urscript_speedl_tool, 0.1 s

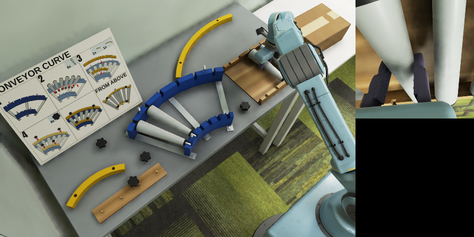R 360 964 847, 0 100 0, 78 0 62, 33. Base. Camera 993, 0 86 52, 100 0 0

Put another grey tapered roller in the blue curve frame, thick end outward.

speedl(in_tool([0.006, -0.040, -0.157, 0.00, 0.00, 0.00]), a=5)
rq_move(251)
set_base([0.000, 0.000, 0.00])
